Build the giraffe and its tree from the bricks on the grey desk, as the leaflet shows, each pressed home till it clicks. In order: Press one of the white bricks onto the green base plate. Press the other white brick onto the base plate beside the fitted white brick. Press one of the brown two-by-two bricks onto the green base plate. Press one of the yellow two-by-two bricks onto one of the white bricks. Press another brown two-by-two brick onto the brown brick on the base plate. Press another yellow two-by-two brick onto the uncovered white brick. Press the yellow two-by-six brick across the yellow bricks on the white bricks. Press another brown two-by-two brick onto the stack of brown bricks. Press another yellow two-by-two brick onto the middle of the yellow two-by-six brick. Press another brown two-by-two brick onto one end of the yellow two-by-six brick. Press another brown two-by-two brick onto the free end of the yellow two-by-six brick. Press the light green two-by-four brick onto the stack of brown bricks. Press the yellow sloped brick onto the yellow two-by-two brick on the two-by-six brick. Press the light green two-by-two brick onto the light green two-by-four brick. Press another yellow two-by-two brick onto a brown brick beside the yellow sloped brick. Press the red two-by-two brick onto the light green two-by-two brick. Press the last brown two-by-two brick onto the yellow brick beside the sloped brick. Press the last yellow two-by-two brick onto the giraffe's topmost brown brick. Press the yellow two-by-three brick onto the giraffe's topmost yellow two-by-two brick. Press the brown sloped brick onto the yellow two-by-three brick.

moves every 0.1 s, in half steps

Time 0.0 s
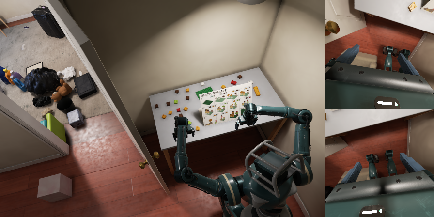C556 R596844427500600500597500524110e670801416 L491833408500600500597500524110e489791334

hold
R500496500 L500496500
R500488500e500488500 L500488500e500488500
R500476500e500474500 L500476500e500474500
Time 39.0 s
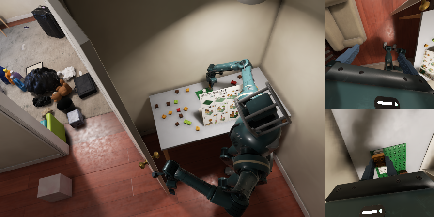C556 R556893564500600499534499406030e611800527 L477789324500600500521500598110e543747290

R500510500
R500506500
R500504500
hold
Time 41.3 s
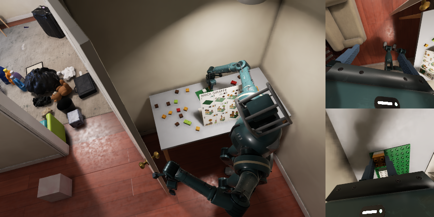C556 R556899564500600500534500406030e606802527 L478789323500600500521500598110e543747290

R500514500
R500502500500498500517
R500500500
hold
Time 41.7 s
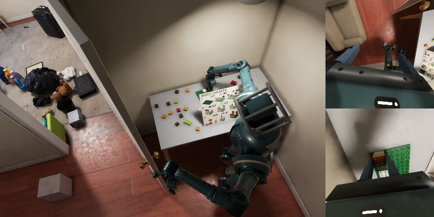C556 R556899564500600500535500406041e607802527 L477789325500600500521500598110e543747290

hold
hold
hold
R500484500
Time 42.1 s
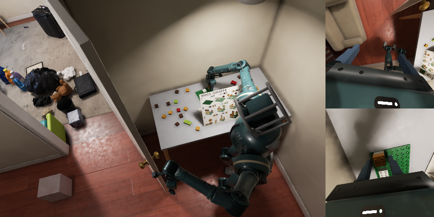C556 R556899564500600500535500406047e607802527 L477789324500600500521500598110e543747290

R497470495
R477458480500502498500
R456458461501502494500
R436468443501500494500
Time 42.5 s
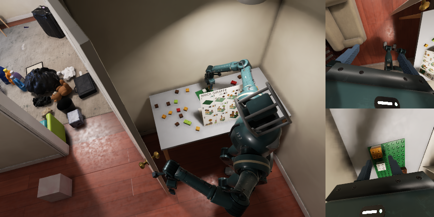C556 R552891560502600501534500406047e609800527 L478789324500600500521500598110e543747290

R428480434501500494500
R424490431501500492500
R422492431503500492500
R422496429503502492500
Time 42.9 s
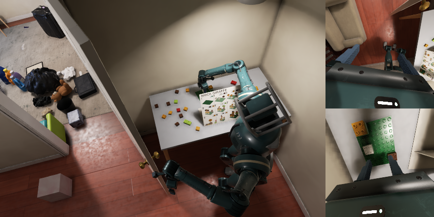C556 R536888546507600502534500406047e599801527 L477789324500600500521500598110e543747290

R424496429503502492500
R424498431501500492500e419500487
R422500431501500492500
R422500431503502492500
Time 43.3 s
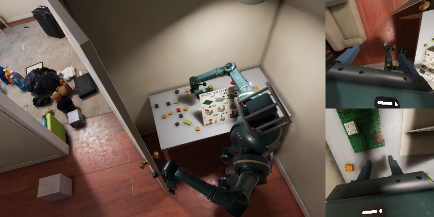C556 R521887531513599504533500406047e583802525 L477789324500600500521500598110e543746290

R424502429503502492500
R424502429503500492500
R424504429501500492500
R424506429501500492500
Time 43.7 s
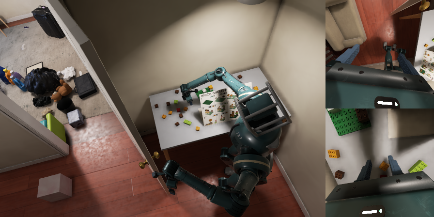C556 R505888516518598506533500405047e565805517 L477789324500600500521500598110e543746290

R424510431503500492500
R424512431503500492500
R428516434501500494500
R438524444501500496500
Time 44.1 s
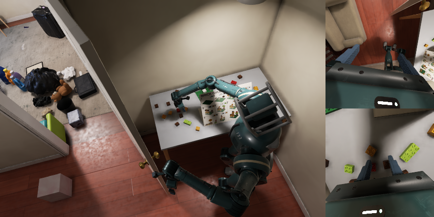C556 R489890502524597507532499405047e547810502 L477789324500600500521500598110e543746290

R456530459
R477528480
R493520495502500500500
R498512502
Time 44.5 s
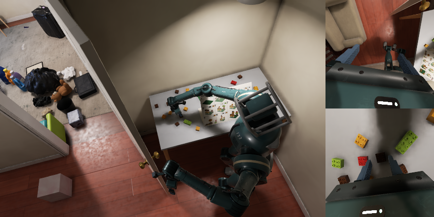C556 R483895496525596508532499405047e540815492 L477789324500600500521500598110e543746290

R500506500
hold
hold
R500500502
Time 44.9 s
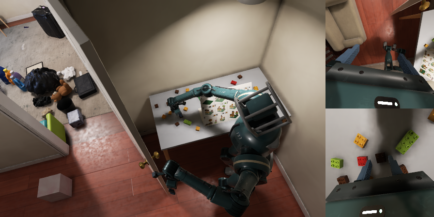C556 R483896496525596508532500405047e540815491 L477789324500600500521500598110e543746290

hold
hold
R502514498
R503528496
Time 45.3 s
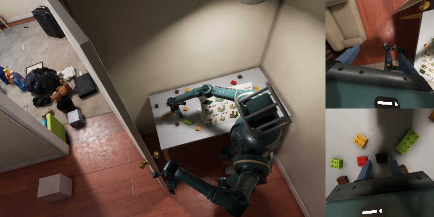C556 R484898496525596508532500405047e540816491 L477789324500600500521500598110e543746290

R503538496
R500536498500502502460
R502528500500502500460
R500516500500500500460
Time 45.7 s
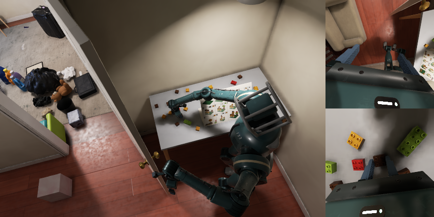C556 R484904496525596508531500405031e539820487 L477789324500600500521500598110e543746290

R498508500500498500467
hold
hold
hold
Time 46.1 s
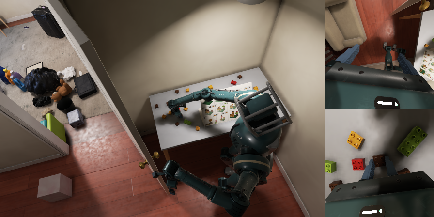C556 R484904496525596508532500405030e538821486 L478789324500600500521500598110e543746290

R500492500
R503474507
R513452530
R525442557
